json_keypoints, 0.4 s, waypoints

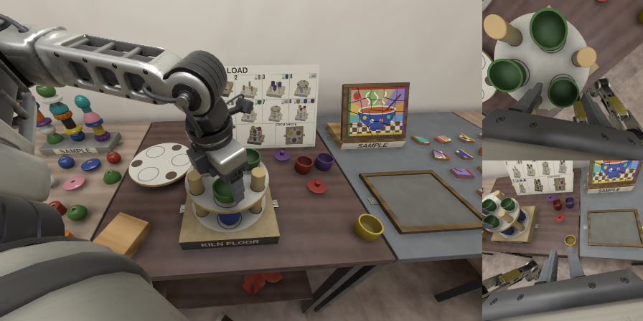R 399 -166 275, 41 50 -77, 77 -64 -1, 19. L 313 206 174, 13 -5 -99, -34 -94 0, 75. Base. Head 32 43. Camera 111 44 472, 63 39 -68, 53 -85 0
{"right": {"points": [350.7, -225.9, 367.0, 384.2, -153.6, 275.1, 414.5, -178.6, 274.9]}, "left": {"points": [297.9, 211.8, 293.1, 297.0, 161.3, 174.2, 329.7, 250.7, 174.1]}, "base": [0.0, 0.0, 0.000], "head": [0.555, 0.742]}

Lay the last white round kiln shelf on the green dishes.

{"right": {"points": [350.4, -225.9, 367.1, 383.9, -153.6, 275.2, 414.2, -178.7, 275.0]}, "left": {"points": [280.7, 258.0, 353.2, 291.8, 198.8, 239.0, 311.1, 291.8, 232.4]}, "head": [0.556, 0.739]}
